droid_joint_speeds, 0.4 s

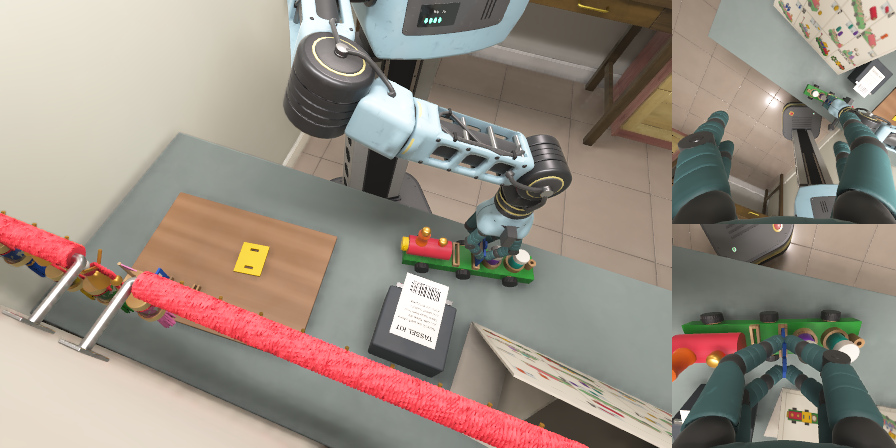R joints 91 16 -108 91 89 -70 7, 459 -10 859, 4 3 -100, 39 92 4, 0, tips 19 -6 131, 19 7 131, -19 7 130, -19 -7 130. L joints 140 12 -138 42 -35 108 -73, 538 207 1262, 0 0 -100, 0 -100 0, 112, tips 19 66 131, 19 -66 131, -19 -66 131, -19 66 131. Torso joints 685. Base. Camera 694 -369 1463, -49 14 -86, 23 97 3

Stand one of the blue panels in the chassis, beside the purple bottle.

[0.02, 0.01, 0.02, 0.03, 0.01, -0.02, 0.01, 0.91, 0.000, -0.047, 0.012, 0.000, 0.067, 0.025, 0.000, 0.060, 0.020, 0.000, -0.059, 0.020, 0.02, 0.01, 0.00, 0.03, 0.00, -0.01, 0.01, 0.00, 0.000, 0.000, 0.000, 0.000, 0.000, 0.000, 0.000, 0.000, 0.000, 0.000, 0.000, 0.000, 0.000, 0.000, 0.000, 0.000]
